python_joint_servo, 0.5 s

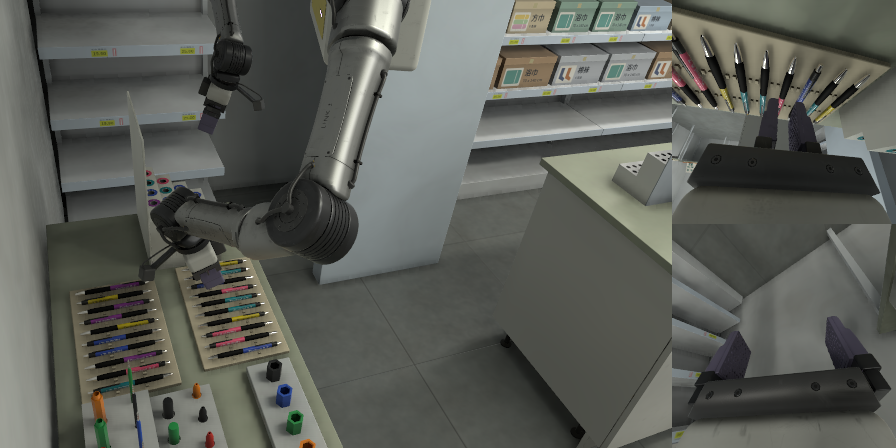R joints 64 48 -125 128 20 -71 114, 303 -220 143, 31 -4 -95, 13 99 0, 94. L joints 18 51 -63 102 61 -76 -119, 281 281 58, -33 -10 -94, 29 -96 0, 17. Torso joints 566. Base. Camera 249 1186 871, -17 -79 -59, -98 12 12
right.servo_j([1.124, 0.836, -2.185, 2.241, 0.340, -1.234, 1.987])
right.gripper.move(0.094)
left.servo_j([0.321, 0.898, -1.101, 1.785, 1.062, -1.331, -2.074])
left.gripper.move(0.017)
torso.move(0.566)
base.move(0.000, 0.000, 0.000)

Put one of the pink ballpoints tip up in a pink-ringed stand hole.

left.servo_j([0.323, 0.882, -1.113, 1.754, 1.053, -1.323, -2.118])
